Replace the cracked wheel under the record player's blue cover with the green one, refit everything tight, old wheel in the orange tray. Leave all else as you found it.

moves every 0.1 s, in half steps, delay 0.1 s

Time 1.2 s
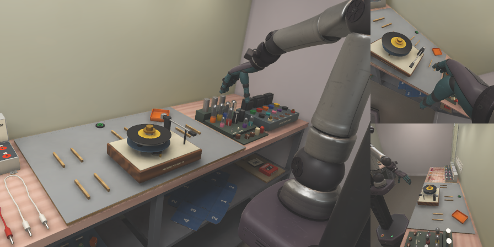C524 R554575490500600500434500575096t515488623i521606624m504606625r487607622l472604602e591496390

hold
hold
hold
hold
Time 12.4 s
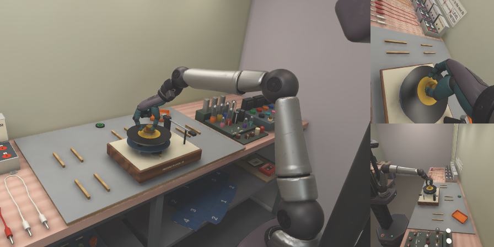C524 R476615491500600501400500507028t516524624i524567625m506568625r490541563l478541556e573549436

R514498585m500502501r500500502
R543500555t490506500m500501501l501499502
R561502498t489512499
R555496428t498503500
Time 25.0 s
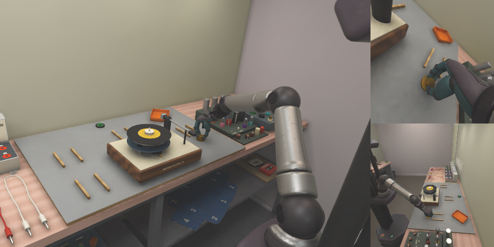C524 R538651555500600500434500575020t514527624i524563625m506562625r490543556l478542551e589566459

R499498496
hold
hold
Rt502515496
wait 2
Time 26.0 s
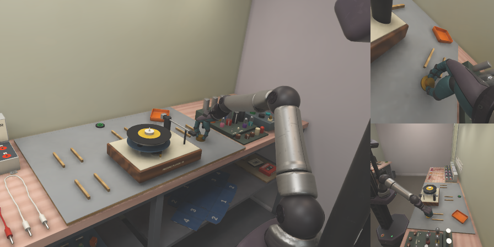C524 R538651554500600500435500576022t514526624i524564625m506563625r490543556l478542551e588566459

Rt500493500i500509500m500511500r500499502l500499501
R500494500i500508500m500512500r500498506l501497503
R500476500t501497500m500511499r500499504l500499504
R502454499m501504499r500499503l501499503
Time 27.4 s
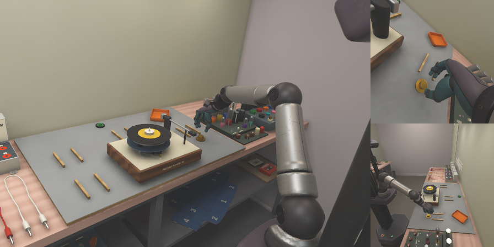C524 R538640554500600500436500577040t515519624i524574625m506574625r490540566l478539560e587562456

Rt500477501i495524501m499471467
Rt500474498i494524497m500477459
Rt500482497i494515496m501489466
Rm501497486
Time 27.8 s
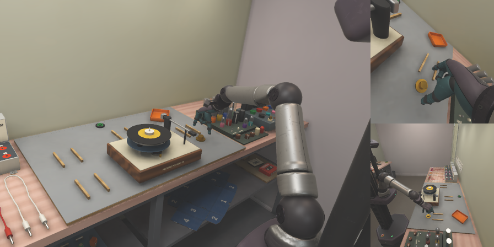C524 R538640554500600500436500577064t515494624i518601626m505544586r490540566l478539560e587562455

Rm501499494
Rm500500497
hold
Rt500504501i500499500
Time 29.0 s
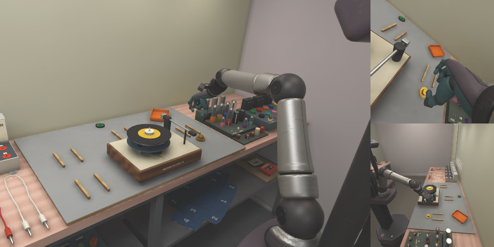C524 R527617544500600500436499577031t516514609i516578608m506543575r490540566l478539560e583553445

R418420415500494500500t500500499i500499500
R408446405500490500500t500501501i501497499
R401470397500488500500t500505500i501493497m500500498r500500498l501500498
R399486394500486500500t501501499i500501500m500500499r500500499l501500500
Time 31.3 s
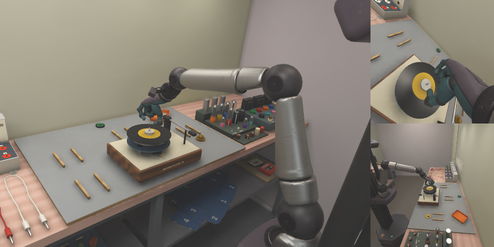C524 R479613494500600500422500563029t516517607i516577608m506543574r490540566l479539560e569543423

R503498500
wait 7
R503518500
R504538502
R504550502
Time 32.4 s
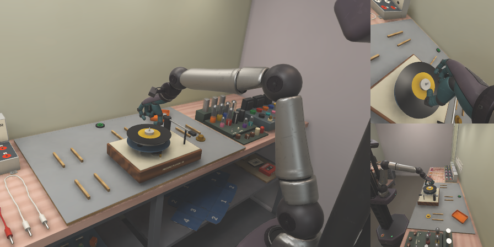C524 R479614495500600500422500563029t516517607i516577608m506543574r490540566l479539560e569543423

R503546500
R502538499500502500500
R502534499500504500500t501505500i501494500
R502524499500502500500t501512500i501488500
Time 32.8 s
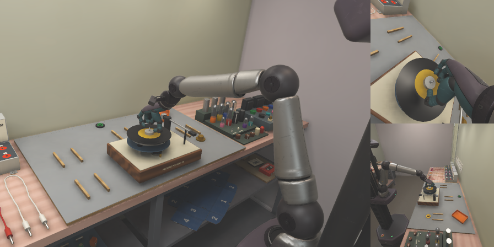C524 R479622495500600500422500563029t516517607i516577608m506543574r490540566l479539560e568544425

R503514500500498500500i501489500
Rt500500499i500500499
Rt500502498i500498497m500500497r500500497l500500498
Rt500506497i501494496
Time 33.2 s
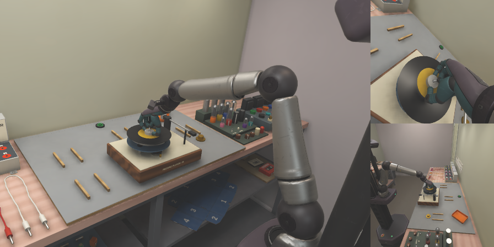C524 R479625495500600500422500563020t517522607i517570608m506543574r490540566l479539560e567544426

Rt500507498i501494498m500500497r500500497l501500497
Rt500509498i501492498m500500497r500500497
Rm500500497r500500497l501500498
Rm500500497r500500497l500500498
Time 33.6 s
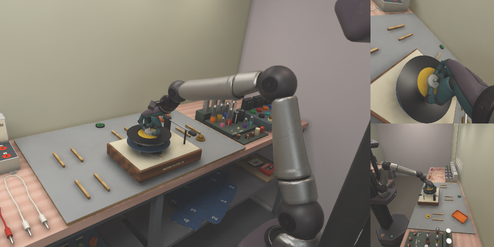C524 R479625495500600500422500563019t517523606i517570606m506543570r490540562l479539556e567545426

R502498499m500500497r500500497l500500498
R502490499m500500497l500500498
R502480499m501500497r500501497l500501498
R502470499
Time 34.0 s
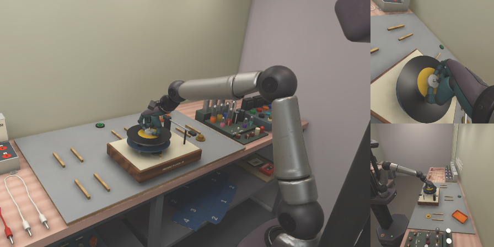C524 R479625495500600500422500563019t517523606i517570607m506543566r490540559l479540554e567544426

R503464500m500501498l500501498
R503464500
R504466499t501509497r499501499l500501499
R503466497
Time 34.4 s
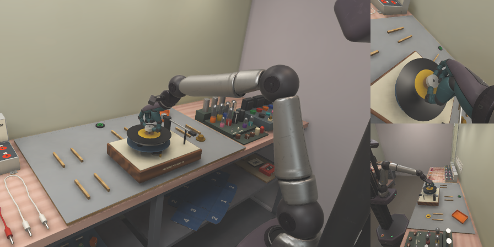C524 R479620495500600500422500563019t516523606i517570607m506544563r490541557l478541552e568544425

R503466497
R502474499i501491497m500501499r500502499
hold
hold
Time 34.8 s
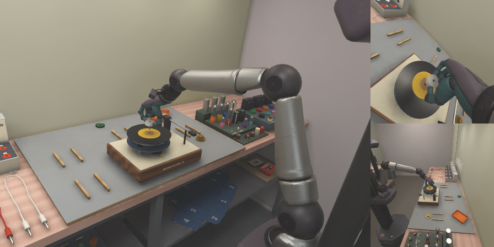C524 R479614495500600500422500563019t517523606i517570607m506545563r490542556l478542551e569543424

hold
R512474514
R523452533500502500500
R543444571501506502500
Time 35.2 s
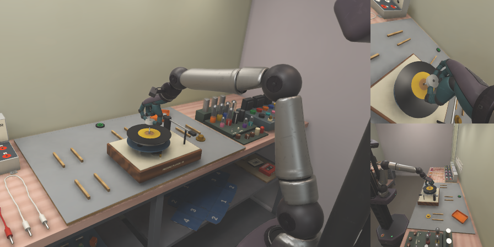C524 R480612496500600500422500563020t517523606i517570607m506545562r490543556l478542551e569543424

R563458601500508500500
R578476628500512500500
R586488637500512500500
R588496640498514501500
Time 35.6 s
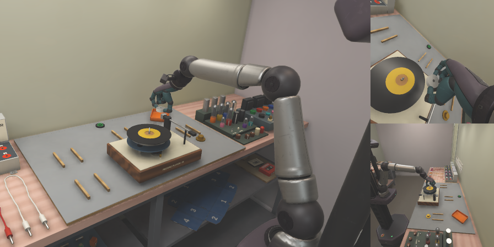C524 R490606513500600500425500566020t517523606i517570607m506545562r490543556l478542551e570545429

R588500640500514500500
R587510638500514500500
R584524635501512502500
R580552626501510502500
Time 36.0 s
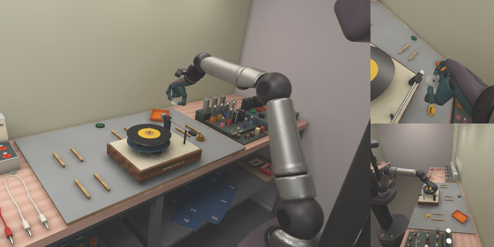C524 R504606537500600499431500572020t517523606i517570607m506545562r490543556l478542551e571553442

R573578619501508502500
R565606602
R557622590
R551628580
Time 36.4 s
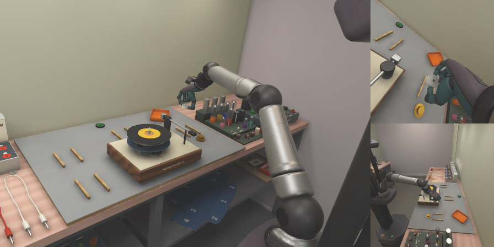C524 R516620558499600499434500575020t517523606i517570607m506545562r490543556l478542551e573566457

R545628572
R534620553
R520610533
R509586514
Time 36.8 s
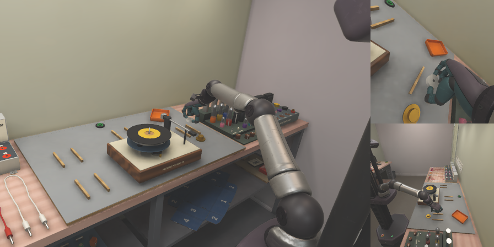C524 R523642569499600499434500575020t517523606i517570607m506545562r490543556l478542551e575581467

R504568505
R502552499
R500544497
R500526497
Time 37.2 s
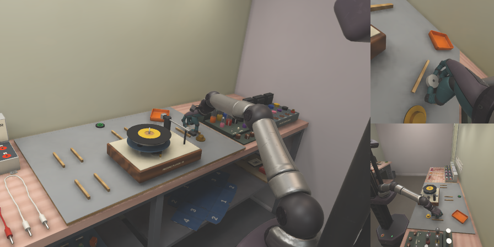C524 R524654571499600500434500575020t517523606i517570607m506545562r490543556l478542551e575587470

hold
R500502497
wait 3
R500500497500504500500t499507498i501493498
R500498497500506500500t500502499i501498499
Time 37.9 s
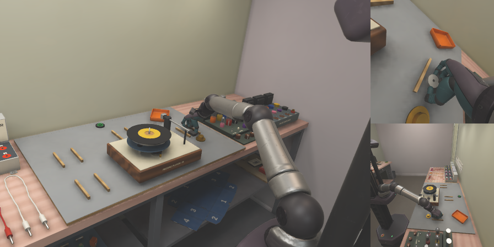C524 R524657571499600500434500575020t517523606i517570607m506545562r490543556l478542551e575588471

Rt500499500i500501500
Rt500496500i499503500
Rt499494500i499504500
R502496499t498493501i499506500m500499505r500498504l501498502
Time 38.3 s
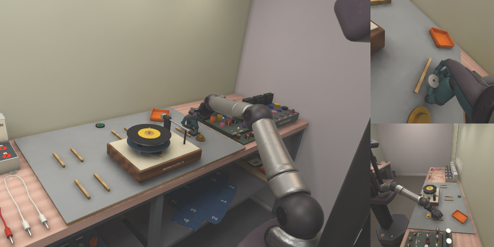C524 R524657571499600500436500577022t517522606i517572607m506545562r490543556l478542551e575587470

R502478499t500497500m500498507l501498505
R502456499i500502500m500498507r500498507l500499504
R500434497m500500506r500500504l500499503
R500422497m500500505r500500503l500500502
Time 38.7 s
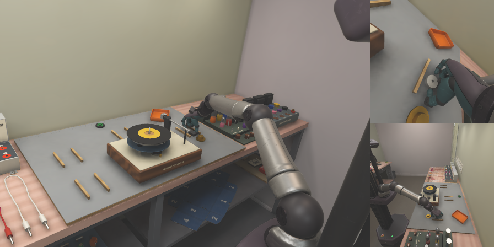C524 R524654571499600500436500577029t516517607i516578607m506543569r490541561l479540555e575586470

R500424497r500500502
R502434499r500499503l500500502
R500456497r500500502
Rr500500502l500500502
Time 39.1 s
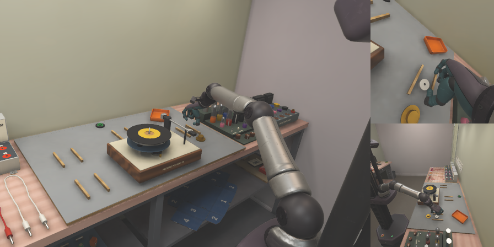C524 R524642571499600500436500577028t516517607i516577607m506543574r490540564l478539557e574583468

Rr500500501l501500501
Rl501500501
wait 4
R501498494
hold
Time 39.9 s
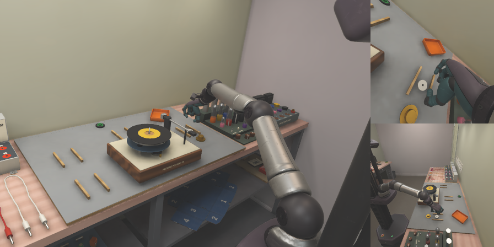C524 R524639571499600500436500577028t516517607i516577607m506543574r490540566l479539559e574583468

hold
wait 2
Rt500499501i500501502
Rt501495508i498507510
Rt502486515i498517516
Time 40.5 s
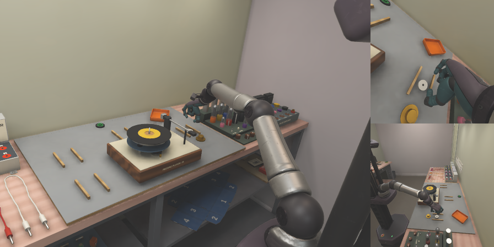C524 R524639570499600500436500577030t516516607i516579609m506543574r490540566l479539559e574582468

Rt499478515i500521513
Rt499478508i501515506
Ri501510500
Rt499494499
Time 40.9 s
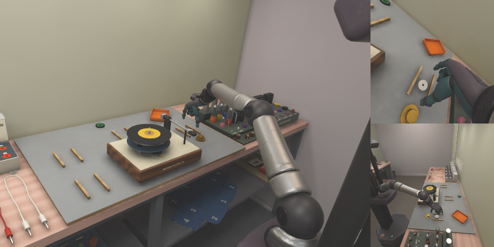C524 R524639570499600500436500577066t516491624i515602624m506543574r490540566l479539559e574582468

hold
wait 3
R500472487503500500500t499509501i500485502
R499442474504498502500t499511501i500482502
R498402457507498505500t500514501i500485501e526424460
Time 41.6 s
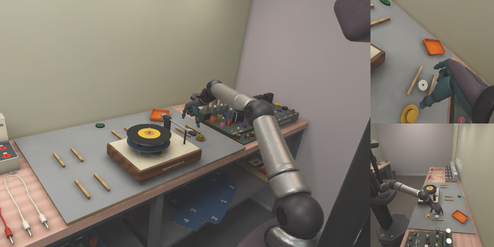C524 R524639570499600500436500577067t515491624i515602625m506543574r490540566l479539559e574582468

R498380442509496508500t500512500i500489500e533408443
R497376419513498513500t500511500i500489500
R495386395518498516500t500512500i500489500
R496418373522498520500t500511500i500488500
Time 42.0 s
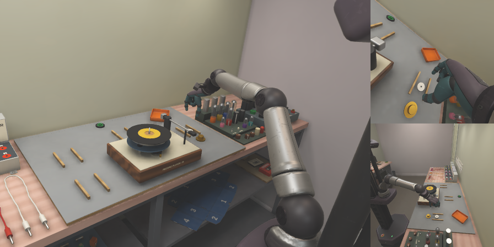C524 R523621562495600505435493576040t515507625i515582626m506543574r490540566l479539559e580566458

R494446362526498522500t500510500i500495500
R495472353528498524500t500509500i500495500
R497482346529500525500t500501499i500495499r500500499
R498488354526500525500t500503500i500498500r500500499
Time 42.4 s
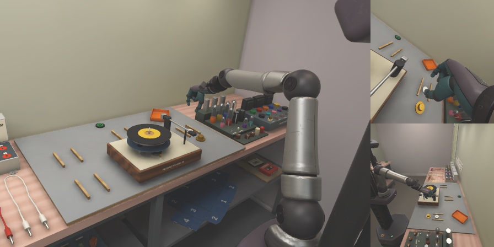C524 R522609540482596520436473572023t515520625i515572626m506543574r490540566l479539559e591546436

R499492371522500520500t500504499i500495499
R499496389520500517500t501511498i501490498m500500497r500500498l500500498
R498496398518500516500t500502500i500498500m500501500r500500501l500499500
R495492395520500517500t500498501i500505501m500500501r500500501l500500501
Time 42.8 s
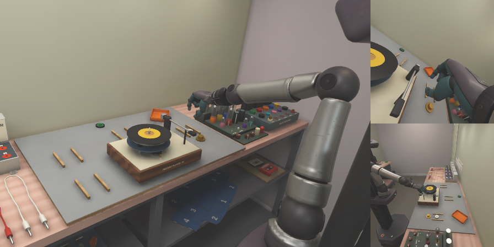C524 R521607518470589535442454567014t515526624i516565624m506543573r490540565l479539559e605540419

R494488390521498519500i499507501m500500502e605528482
R486492384525498521500e603538502
R470502377533498524500
R453514378539496525500
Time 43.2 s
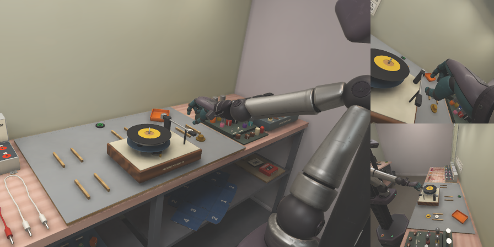C524 R520605500462580545447441561018t515524624i515570625m506543574r490540566l479539560e621543415

R436526395543496524500
R428534414542496522500
R423542429541496521500e396544644
R426546439539496519500e373558645
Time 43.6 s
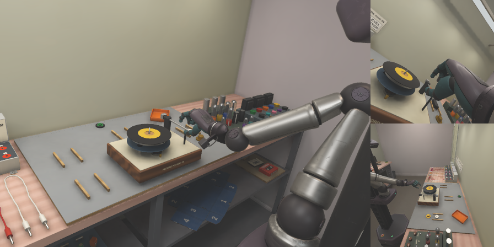C524 R510608483451562562456421543018t515524624i515570625m506543574r490540566l479539560e624551431

R440550459533498517500e375560622
R459550479524498514500e395558593
R475548498516498510500e427556572
R484546508512498508500e449558561
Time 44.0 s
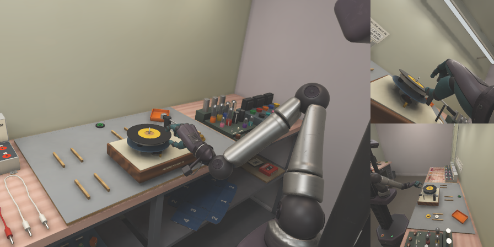C524 R499616475444543571464410526018t515524624i515570625m506543574r490540566l479539560e603560452

R491536508
hold
R500506500
hold
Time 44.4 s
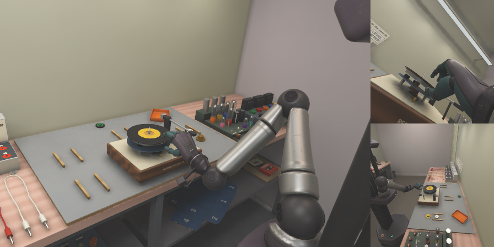C524 R496623476442537573467408521018t515524624i515570625m506543574r490540566l479539560e597568460

hold
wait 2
R503498500
hold
hold
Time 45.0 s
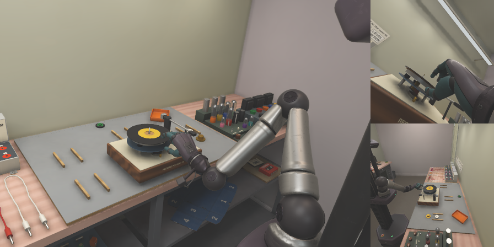C524 R496623477442537573467408521018t515524624i515570625m506543574r490540566l479539560e597568460

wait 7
R500498503
R497500505
R494500508
R492502509
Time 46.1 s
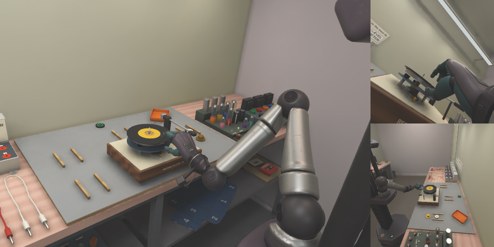C524 R496623477442537573467408521018t515524624i515570625m506543574r490540566l479539560e597568460

R492502509
R493500511
R492500509
R492500509
